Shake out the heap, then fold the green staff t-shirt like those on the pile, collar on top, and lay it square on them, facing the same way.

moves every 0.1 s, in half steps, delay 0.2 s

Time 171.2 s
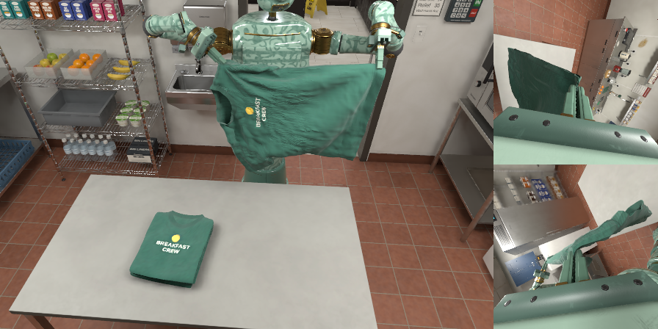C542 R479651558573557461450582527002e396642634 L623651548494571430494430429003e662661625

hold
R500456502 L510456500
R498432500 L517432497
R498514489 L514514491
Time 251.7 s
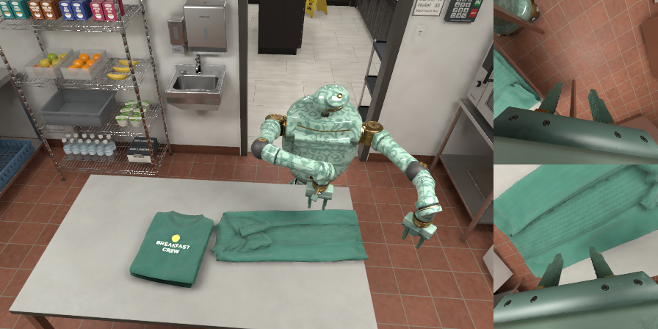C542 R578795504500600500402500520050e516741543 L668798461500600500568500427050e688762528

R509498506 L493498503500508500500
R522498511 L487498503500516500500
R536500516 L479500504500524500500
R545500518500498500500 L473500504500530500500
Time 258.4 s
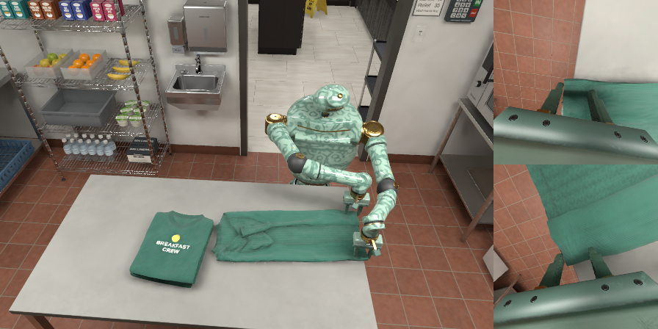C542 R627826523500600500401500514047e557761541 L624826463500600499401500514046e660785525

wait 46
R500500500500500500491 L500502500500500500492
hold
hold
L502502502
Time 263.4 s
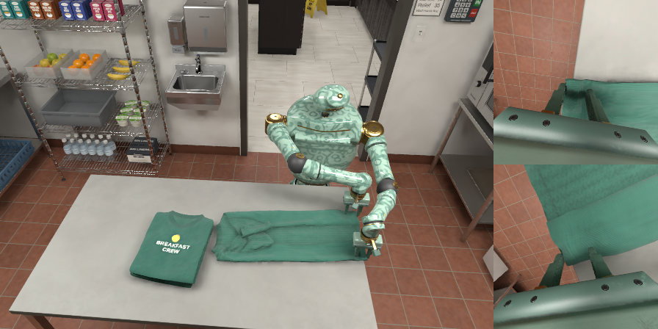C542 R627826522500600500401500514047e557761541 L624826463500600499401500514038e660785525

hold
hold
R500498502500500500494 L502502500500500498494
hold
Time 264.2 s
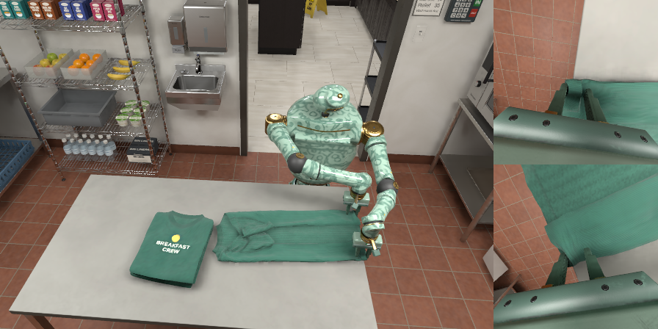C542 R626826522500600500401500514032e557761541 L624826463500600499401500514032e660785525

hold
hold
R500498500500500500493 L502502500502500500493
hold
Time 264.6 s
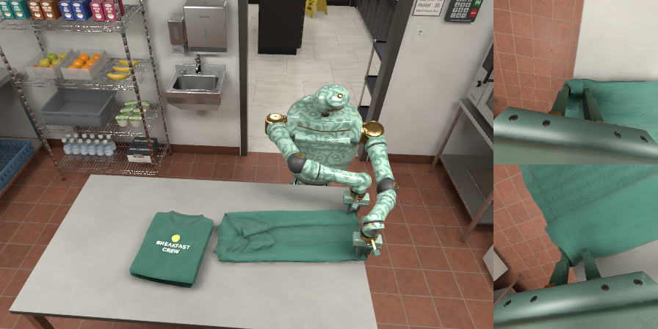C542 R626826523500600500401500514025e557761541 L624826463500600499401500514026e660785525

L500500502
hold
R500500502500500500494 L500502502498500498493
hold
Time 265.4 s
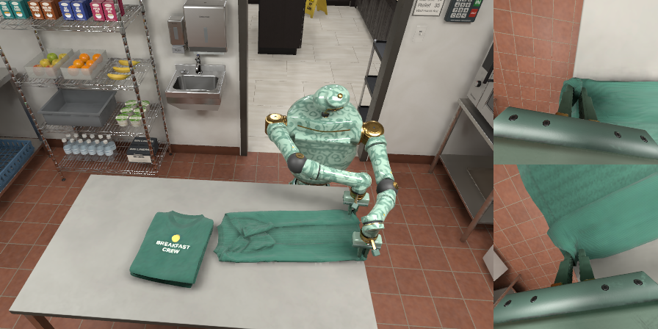C542 R626826522500600500401500514012e557761541 L624826463500600499401500514012e659785525

L500502502
hold
R500500502500500500495 L500502502500500500495
hold
hold
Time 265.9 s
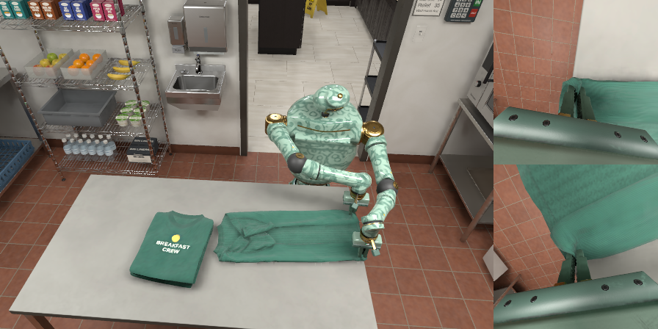C542 R626826522500600500401500514003e557761541 L624826463500600499401500514003e660785525

R498500500
hold
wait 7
R500500502500500500519 L500500500502500500519
R500498502
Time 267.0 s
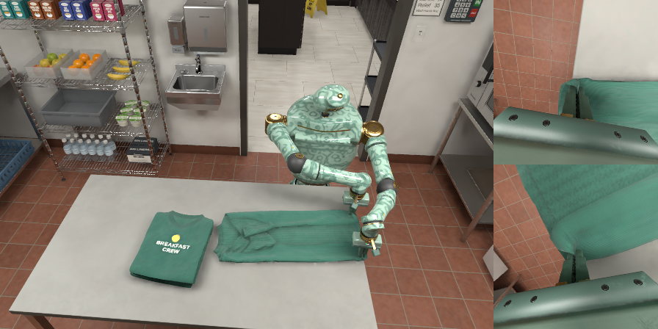C542 R626826522500600500401499514003e557761541 L624826463500600499401500514003e660785525

R500496500500500500520 L498498502500500500523
R500494500 L498494502
R500490500498500500516 L500490502500500500516
R500478502 L500478500
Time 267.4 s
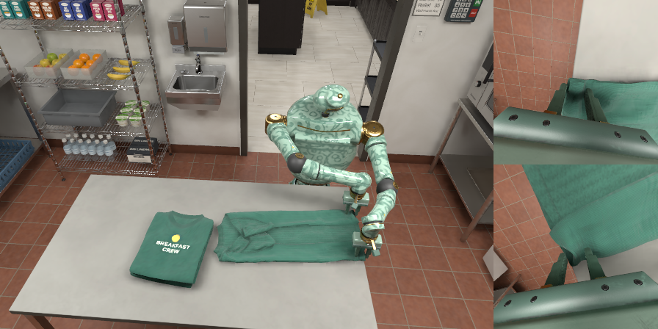C542 R626826522499600500401499514034e557760541 L623826463500600500401500514034e659785524

R500464502500500500516 L500466500500500500516
R500460502 L500460502
R502464500 L502462502
R502478500 L500476500
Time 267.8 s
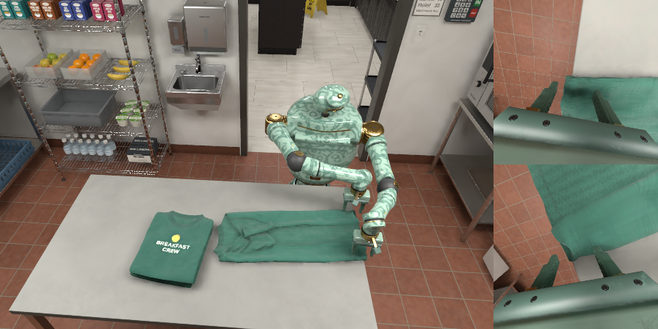C542 R626819523500600500401500514066e556757541 L623820463500600500401500514066e659782524

R500492502 L500492502
hold
hold
hold
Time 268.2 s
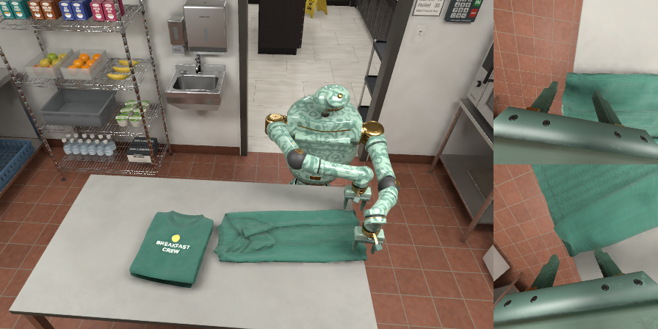C542 R626817522500600500401500514066e556755541 L623817463500600500401500514066e660780523

B500506500
B500518500
R504500501500500500500 B499531500
B499541500
B499548500
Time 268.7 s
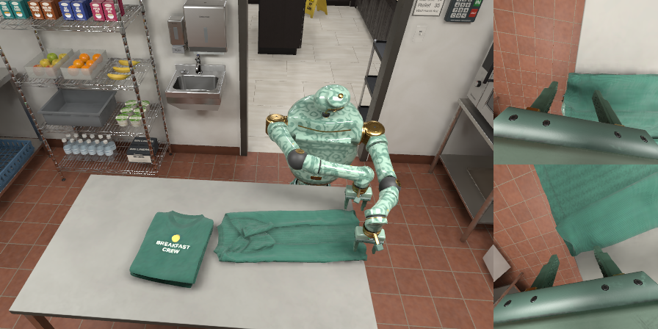C542 R628817522500600500401500514066e559755541 L626817463500600500401500514066e663780523

L500498500 B500552500
B499553500
B499551500
B499545501
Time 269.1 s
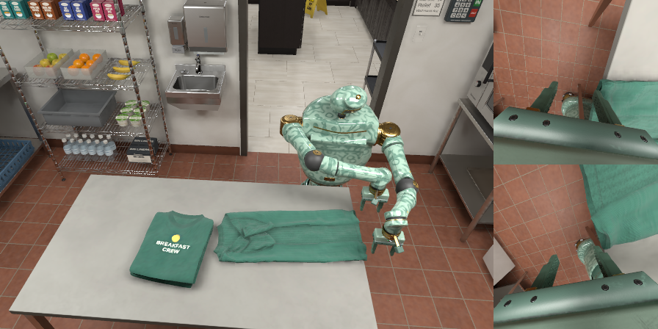C542 R648817520500600500401500514066e578755538 L646817460500600500401500514066e682780520

B500536501
B500525500
B500513500
hold
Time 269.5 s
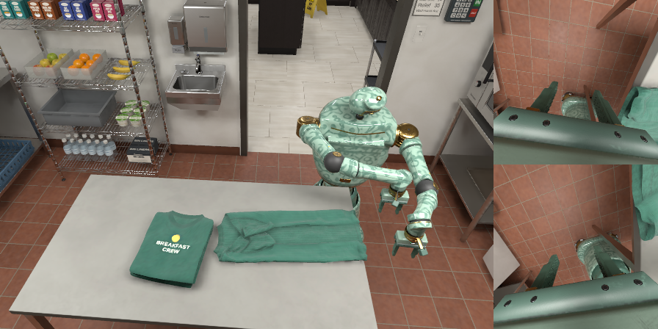C542 R668817517499600500401499514066e598755536 L666817458500600500401500514066e701780518

hold
hold
hold
hold
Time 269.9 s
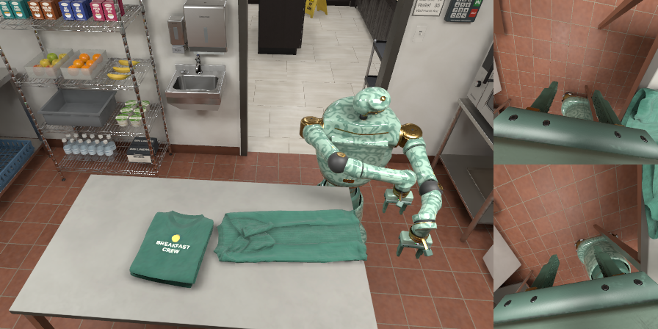C542 R671817517500600500401500514066e601755535 L668817457500600500401500514066e704780517

hold
R485498503501500504500 L485498503501500504500
R470500506502500511500 L468498506502500511500
R451500508501500515500 L447498507501500515500
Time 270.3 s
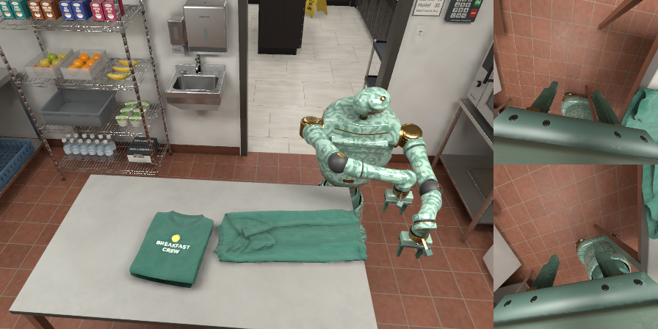C542 R671817517500600500401500514066e601755535 L668817457500600500401500514066e704780518

R437498509502500519503 L434500511502500521503
R430498510503500523500 L428500512503500523500
R430498510504500527500 L428498512503500525500
R430498510504500529500 L428498512504500529500
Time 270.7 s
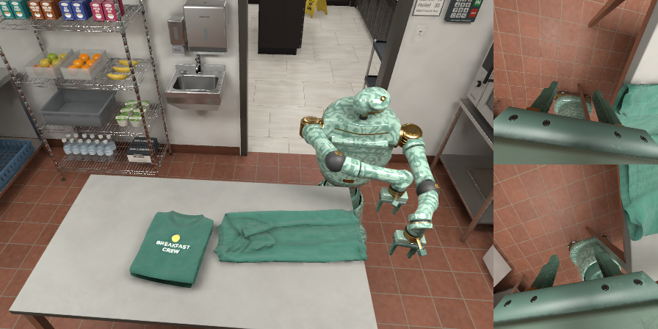C542 R661817518490599501401490514068e597752535 L658817459489599501402489514069e701781518

R430498510506500532500 L426498511504500531500
R432498510506500532500 L429496510503500533500
R437496509505500534503 L435496509503500533503
R443498509505500536500 L443496509505500536500
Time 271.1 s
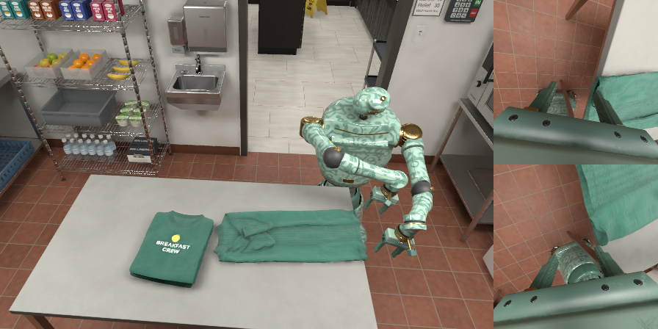C542 R645817520467594505407467513069e595745535 L641817461467594505407467513069e695784519

R454500507505500534500 L452500506505500534500
R466520505503500523500 L464520505503500523500
R475538503502500511500 L473540503
R483544503 L483544503499500504500
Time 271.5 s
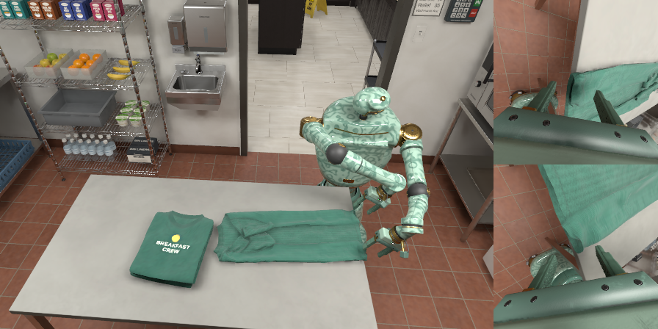C542 R633817521446584508417445512072e599743537 L630817462445583508417445511072e692788520

R491534502500500502500 L491534502
R498520502 L498518502
hold
hold
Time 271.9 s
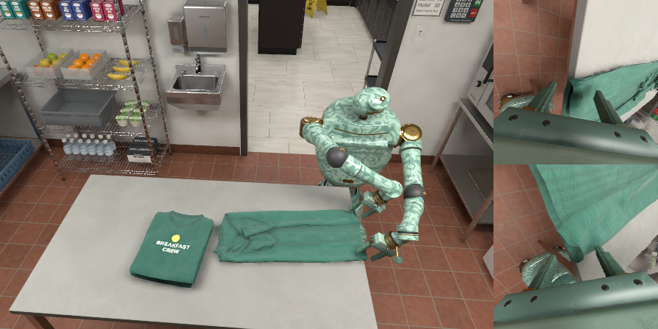C542 R630824521443582508419443511072e599748536 L626825462443582508419442511072e691791522

hold
hold
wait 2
R502496500
hold
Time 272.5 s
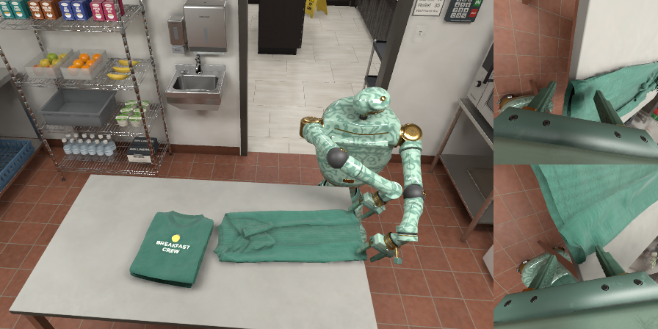C542 R630825521443582508419442511072e599748536 L626825462443582508419442511072e691792522

hold
R500500502
hold
R500502502 L500500502
R500504502 L500504502
R498510502 L500510502
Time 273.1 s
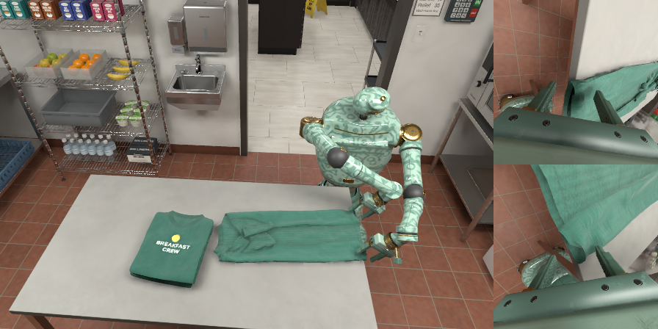C542 R630825521443582508419443511072e599748536 L626825462443582508419442511072e691792522

R498516502 L498516502
R498518502 L498518502
R498518502 L498518502
R498516502 L498516500
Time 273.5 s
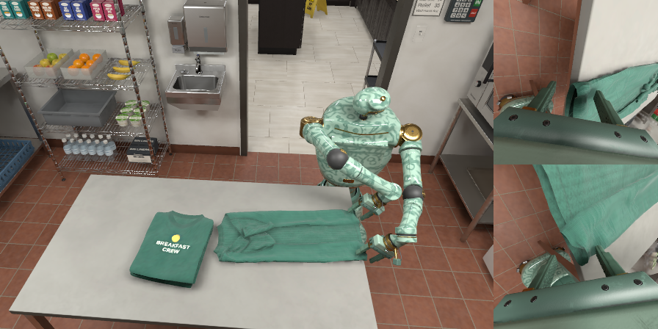C542 R630828522443582508419443511072e599750535 L626829462443582508419443511072e690793522

R500512502 L498512500
R500508502 L500506500
hold
hold
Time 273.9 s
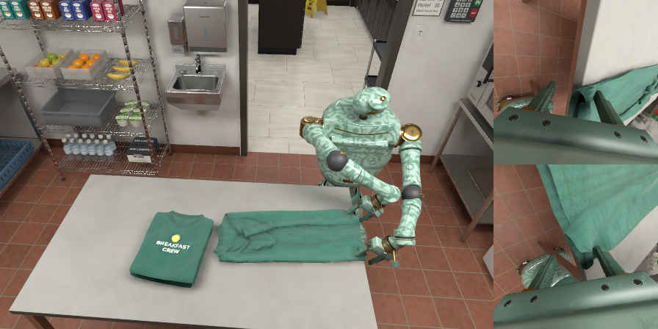C542 R630831522443582508419442512072e599752535 L626831462443582508419442511072e690793523

L500502502
hold
hold
R502500500 L502502500
R504502501 L506502501
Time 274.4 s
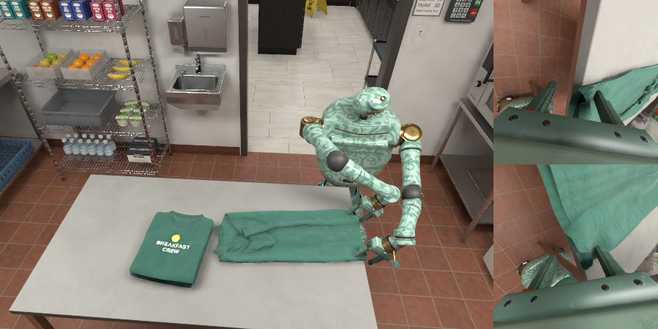C542 R630831522443582508419442511072e599752535 L626831462443581508419442511072e690793523

R508502502 L510502500
R512502500 L514502501
R516502501 L516502501
R516500501 L516502501
